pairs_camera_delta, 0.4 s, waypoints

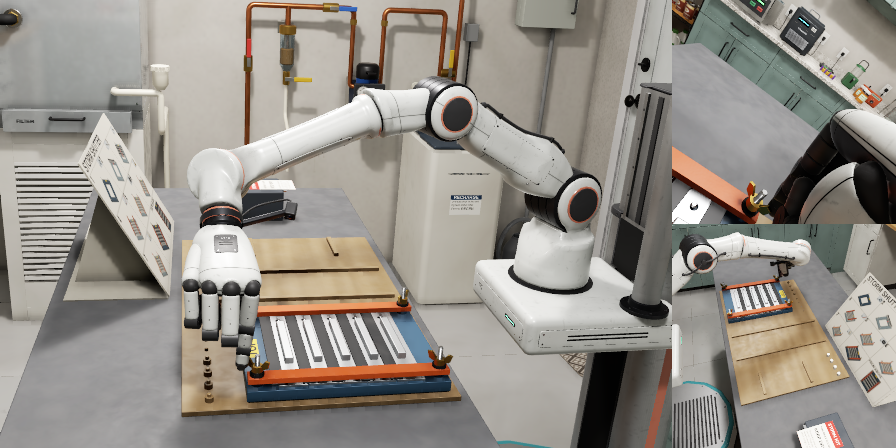R -140 194 1127, -1 99 11, 19 10 -98, 0, tips 30 62 114, 24 67 177, 9 62 106, -14 57 94, -31 55 85. Base. Camera 645, 5 -94 -34

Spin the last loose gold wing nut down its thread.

position x=+2 y=-2 z=+4 rotation rx=+0.1 ry=+0.0 rz=+0.0 thumb thumb_x=+0 thumb_y=+0 thumb_z=+0 index index_x=+0 index_y=+1 index_z=+0 middle middle_x=+0 middle_y=+0 middle_z=+0 ring ring_x=+0 ring_y=+0 ring_z=+0 little little_x=+0 little_y=+0 little_z=+0 | base forward=+0 left=+0 turn_left=+0.0
